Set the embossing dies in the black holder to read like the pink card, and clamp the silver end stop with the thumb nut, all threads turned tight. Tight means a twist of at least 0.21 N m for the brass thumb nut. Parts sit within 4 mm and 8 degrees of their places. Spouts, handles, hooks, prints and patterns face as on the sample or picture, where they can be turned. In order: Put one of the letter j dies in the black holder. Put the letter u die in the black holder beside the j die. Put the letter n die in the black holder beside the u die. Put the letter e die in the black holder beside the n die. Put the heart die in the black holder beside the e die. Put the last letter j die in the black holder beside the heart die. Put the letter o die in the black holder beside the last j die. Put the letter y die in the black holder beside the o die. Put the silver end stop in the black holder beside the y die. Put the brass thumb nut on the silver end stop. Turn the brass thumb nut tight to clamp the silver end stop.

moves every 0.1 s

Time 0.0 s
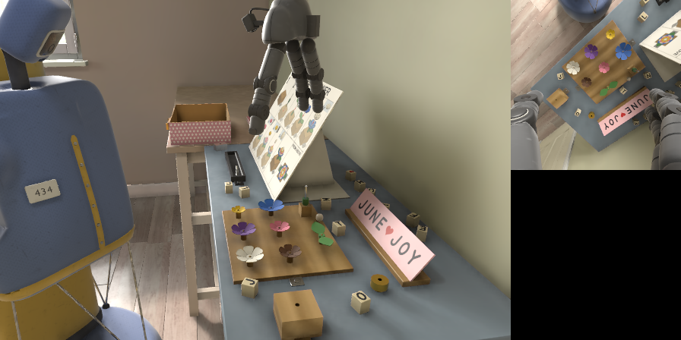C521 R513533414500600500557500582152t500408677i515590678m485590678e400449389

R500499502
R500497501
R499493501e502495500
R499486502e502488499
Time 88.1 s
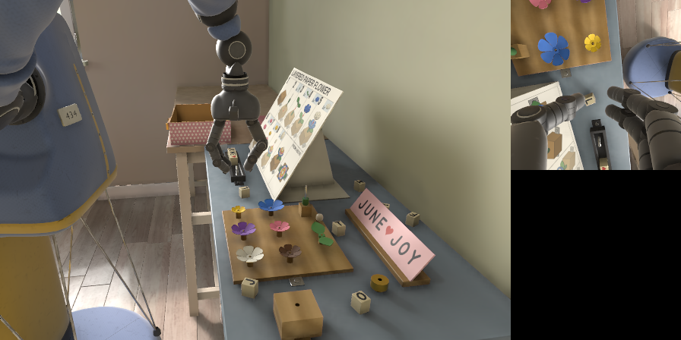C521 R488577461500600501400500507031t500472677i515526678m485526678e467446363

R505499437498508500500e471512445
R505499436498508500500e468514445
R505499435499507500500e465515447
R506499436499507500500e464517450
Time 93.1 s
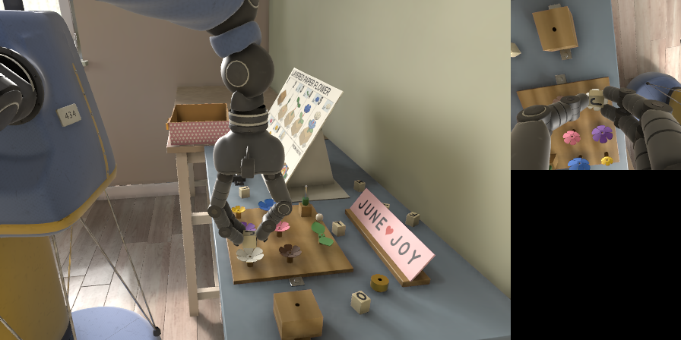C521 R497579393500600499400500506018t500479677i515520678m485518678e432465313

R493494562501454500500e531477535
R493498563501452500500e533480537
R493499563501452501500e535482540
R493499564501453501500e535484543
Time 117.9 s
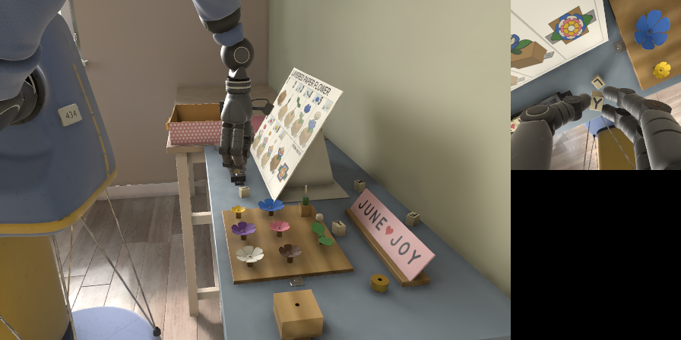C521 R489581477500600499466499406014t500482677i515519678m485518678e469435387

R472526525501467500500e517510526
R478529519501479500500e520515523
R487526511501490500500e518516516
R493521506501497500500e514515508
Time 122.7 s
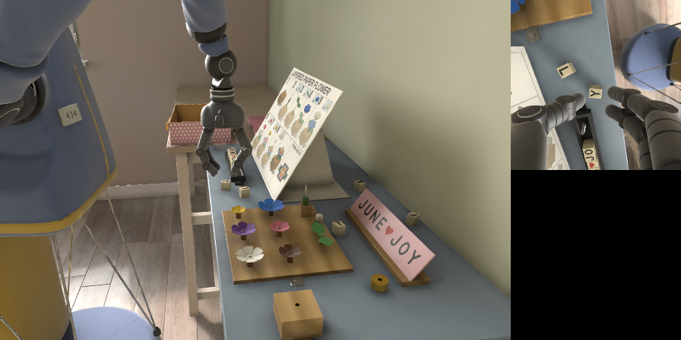C521 R479588485500600500400500509031t500472677i515527678m485526678e477442393

R501507500500501500500
R501511501
R501513501
R500513501e507508504
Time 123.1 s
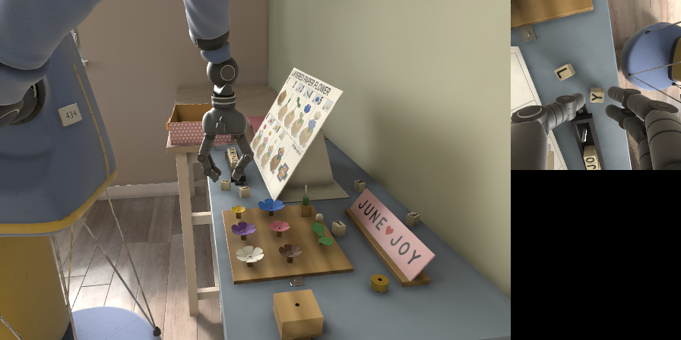C521 R480593485500600500400500510031t500472677i515527678m485526678e481446394

R499512501
R498508501
R498504500
R499501501
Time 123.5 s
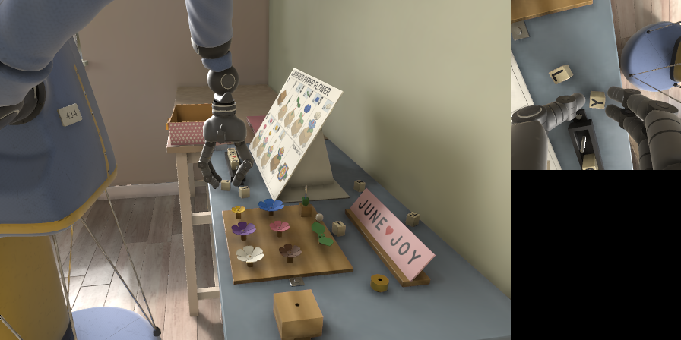C521 R480597485500600500400500510031t500472677i515527678m485526678e482448395

R499500501
hold
hold
Rt500505500i500495500m500496500
R500499502500501500500t500506500i500494500m500495500
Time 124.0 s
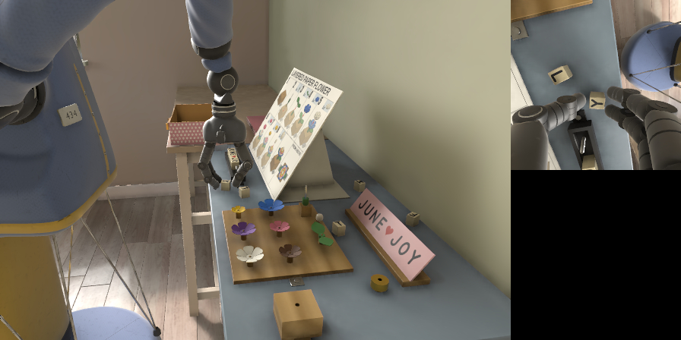C521 R480597485500600500401500510027t500475677i515524679m485524678e483448395

Rt500506500i500494500m500495500
R499499501t500506500i500494500m500495500
Rt500506500i500494500m500495500
Rt500502499i500498499m500499499
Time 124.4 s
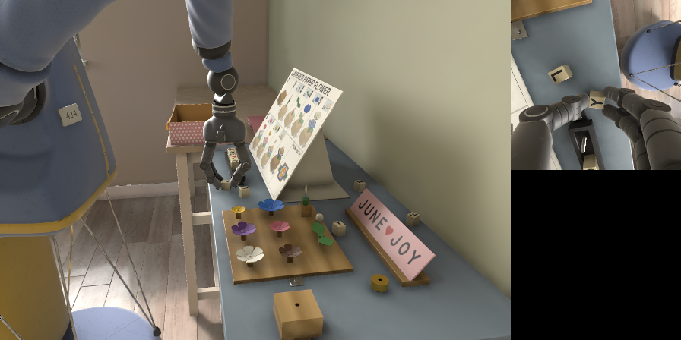C521 R480597485500600500401500511018t500479678i515520679m485520679e483448395

Rt500505497i500497498m500497498
Rt500506497i500496498m500496498
hold
R499494501
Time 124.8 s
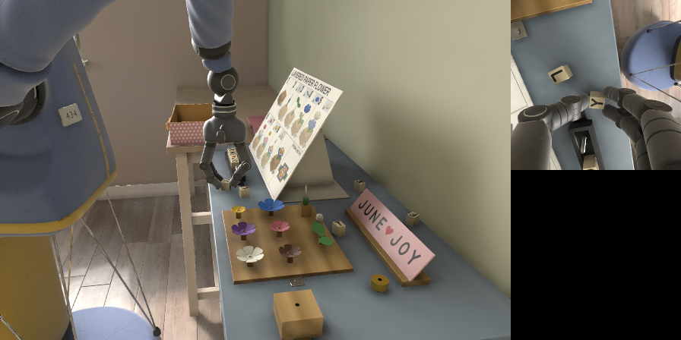C521 R480597485500600500401500511018t500480677i515520678m485520678e483448395

R499489501
R499483501
R499478503500499500500
R501475510500497500500e489485502
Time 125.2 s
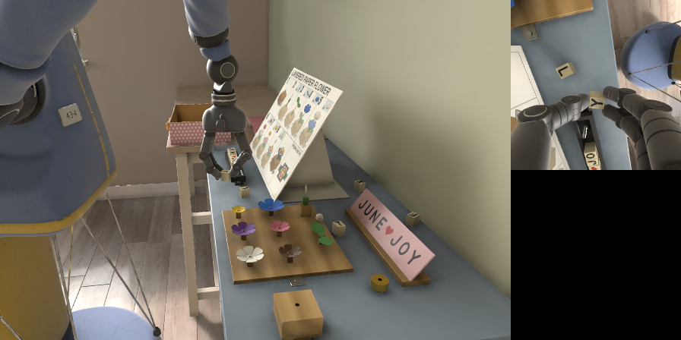C521 R480590485500600500401500510018t500480677i515520678m485520678e479445393

R503475519499494500500
R506481532499489500500
R508487543500485500500
R508496545500485500500e505499539
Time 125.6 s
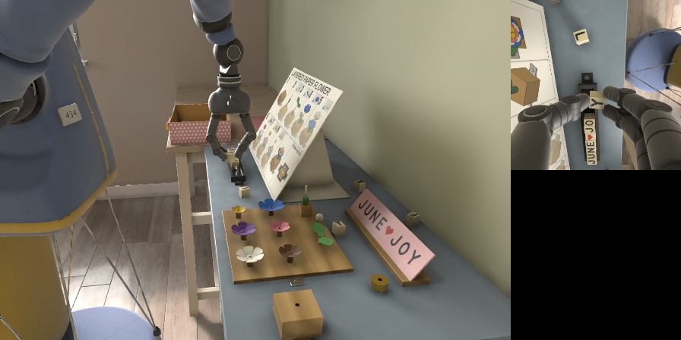C521 R482582498500600500400500494018t500480677i515520678m485520678e478439404

R506503540500486500500e506502538
R504506529501490499500e507506527
R502508517501494499500e507507516
R500508507
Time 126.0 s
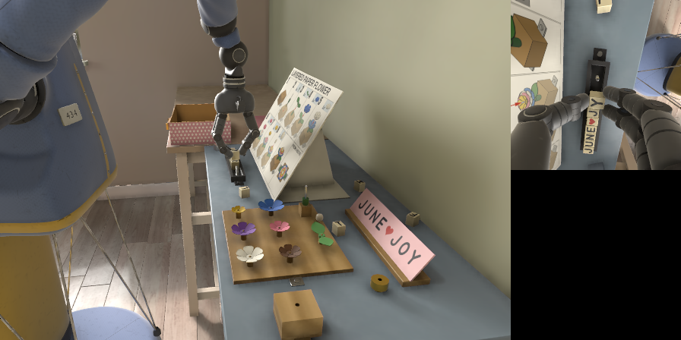C521 R485585512500600499402500478018t500480677i515520678m485520678e480440418

R499506503
hold
hold
hold
R500501500500499500500t500504499
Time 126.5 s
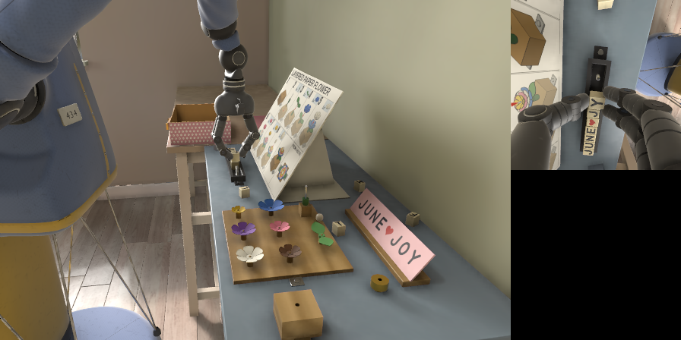C521 R485587512500600500402500478018t500480677i515520678m485520678e481442418

R500503501m500497499
R500505501
R499507501t500504499i500497499
R499507501
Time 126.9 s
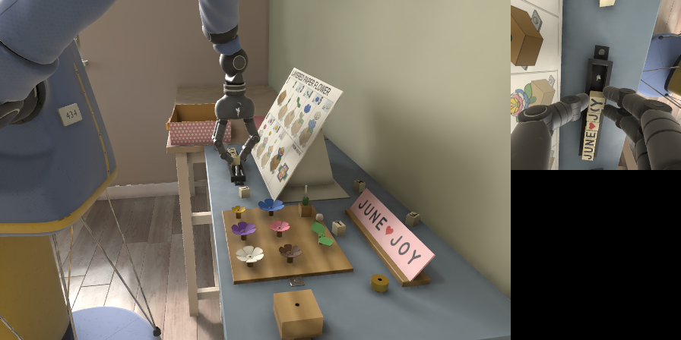C521 R485590512500600500403500477018t500480677i515520678m485520678e482443419

R500507502t500503499
R499507502m500498500
R499507502
R499507501
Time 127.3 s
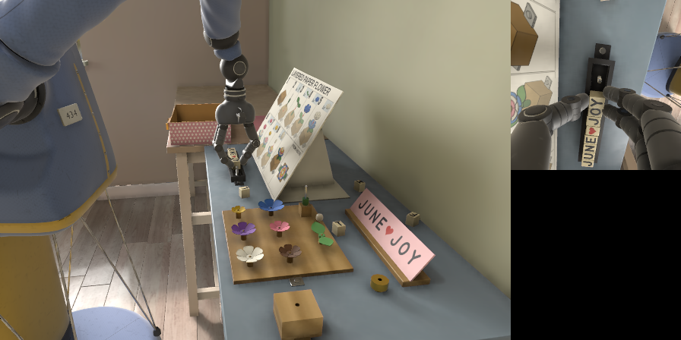C521 R485593512500600500403500477018t500479677i515520678m485521678e484446420

R499507501
R499506501
R500504501
R500502501i500498500
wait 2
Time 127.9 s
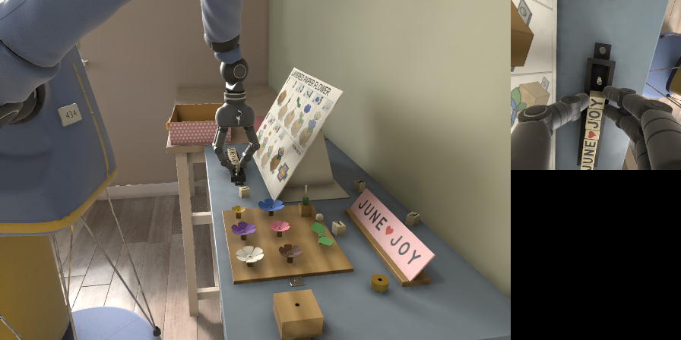C521 R485595512499600500403499477018t500479677i515520678m485520678e485447421

Rt500502500i500499500m500499500
R500501501t500499500i500499500m500499500
R499500501t500498500i500502500m500502500e499499502
Rt500497500i500503500m500503500
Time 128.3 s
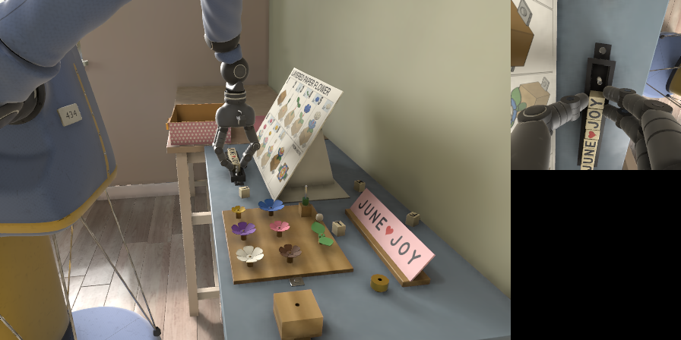C521 R485595512499600500403499477020t500478677i515520678m485521678e485447421

R499499501t500497500i500505500m500505500
R499499501t500494499i500508500m500508500
R499499501501500500500i500507500
Ri500506501m500503501
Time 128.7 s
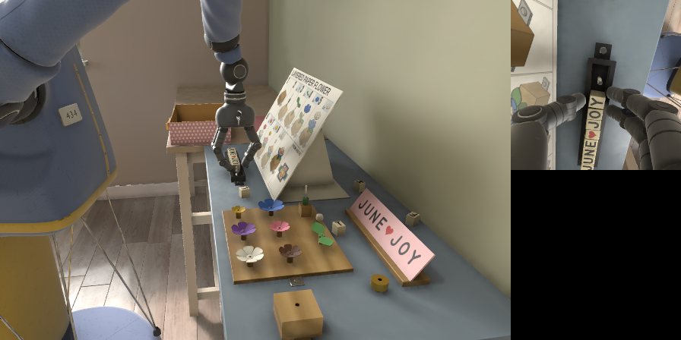C521 R485595512500600500403500477032t500472677i515526677m485528678e485447421

R499495501501500500500t500499500m500499500
R499489501502500500500i500500501
R499483501i500498500m500499500
R499479502501501500500
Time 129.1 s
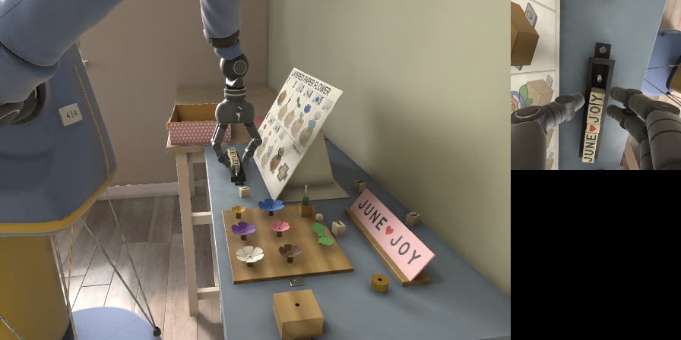C521 R485591512500600503403500477034t500471677i515528679m485527678e484445417

R496477509502506500500e492491495
R493478518502512501500
R490483533501521501500
R487489545501530502500
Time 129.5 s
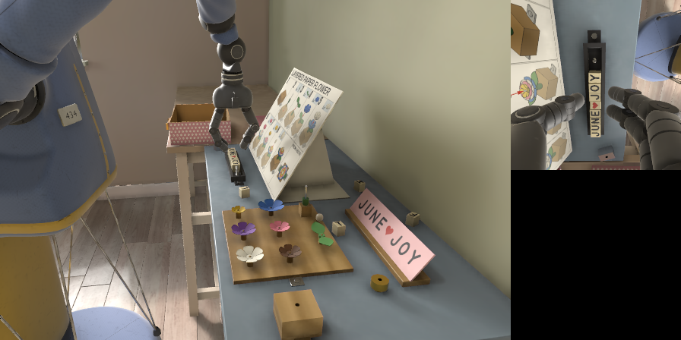C521 R483582518500600505400500491034t500471677i515527678m485527678e482442419

R483495553501535503500e508511540
R482498557501538502500e507513546
R481499559500540502500e508518550
R481500559500540503500e507521550
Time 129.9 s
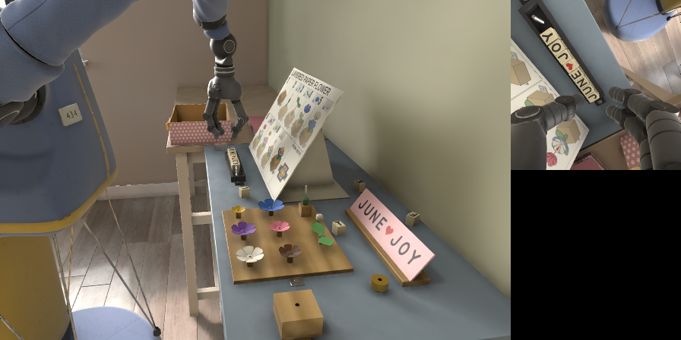C521 R475580545499600506415496552034t500471677i515527678m485527678e484448440

R483504553501536503500e505521546
R485509545501531502500
R489512531501522501500
R494513518501512500500
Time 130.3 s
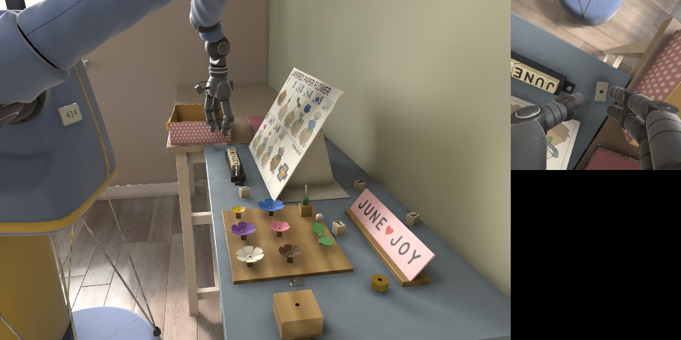C521 R469583564499600506445494583034t500471677i515527678m485527678e486457458

R497511508501505500500
R499508502
hold
R499500499
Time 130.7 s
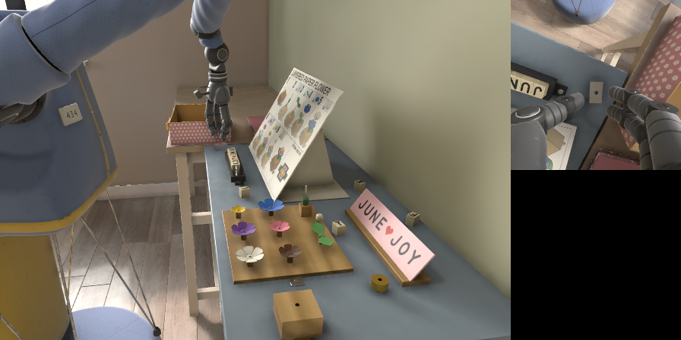C521 R468588567499600507451493587034t500471677i515527678m485527678e487460461

hold
hold
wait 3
R499500499
hold
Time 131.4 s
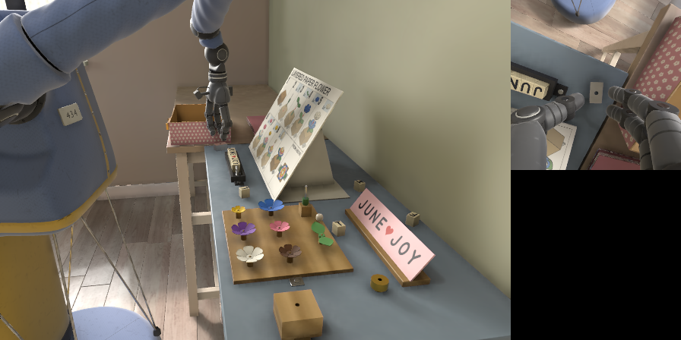C521 R468588567499600507451493587034t500471677i515527678m485527678e487460461

hold
hold
R499502501
R500506501
R500511501
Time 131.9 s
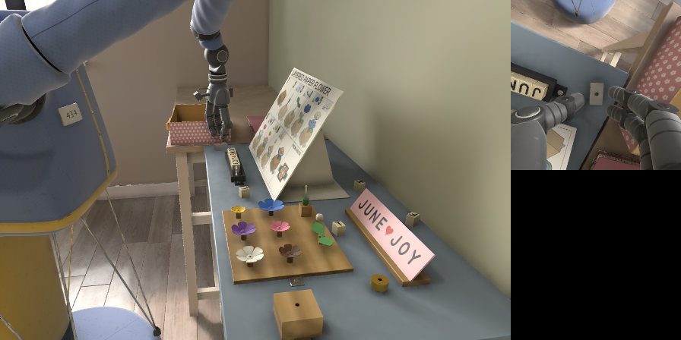C521 R468590567499600507451493587034t500471677i515527678m485527678e488461461

R499514501
R499514502e501507506
R499512501e500505506
R499507500e502506503
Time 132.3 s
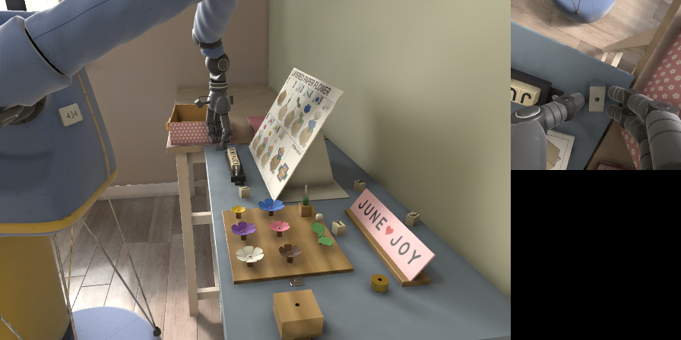C521 R468596568499600507451494587034t500471677i515527678m485527678e488464464

R499503500
R499501500
R499500500
hold
hold
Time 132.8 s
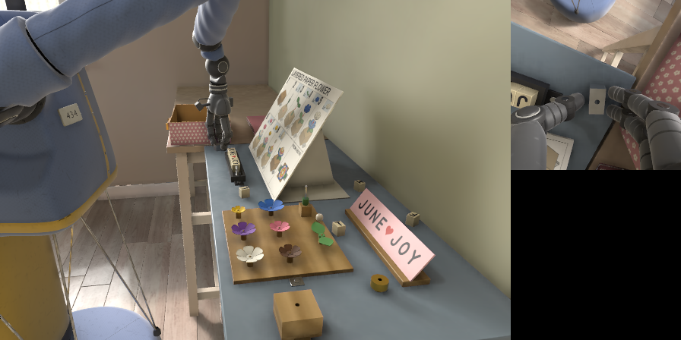C521 R468598568499600507451493587034t500471677i515527678m485527678e489465464

Rt500505500i500494500m500495500
hold
Rt500505500i500494500m500495500
Rt500505500i500494500m500495500
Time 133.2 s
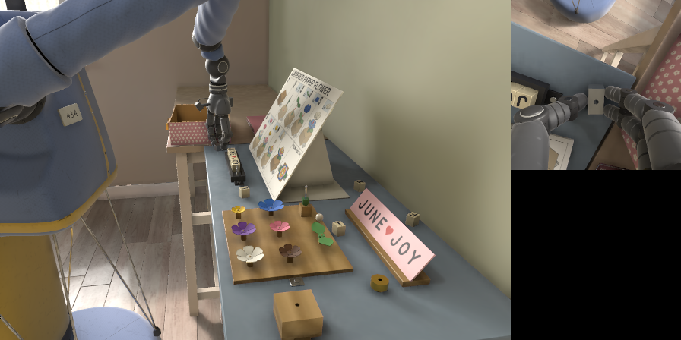C521 R468598568499600507451493587024t500476676i515522678m485523678e489465464

Rt500505500i500494500m500495500
Rt500501500i500499500m500499500
Rt500503499i500497499m500498499
Rt500506497i500495497m500496498
Rt500507497m500495498
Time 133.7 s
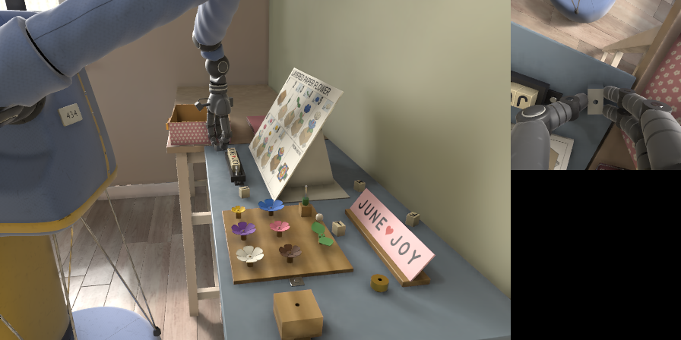C521 R468598568499600507451493587020t500478676i515519678m485521678e489465464

Rt500508497i500494498m500494498
hold
Rt500507498
hold
R499496500
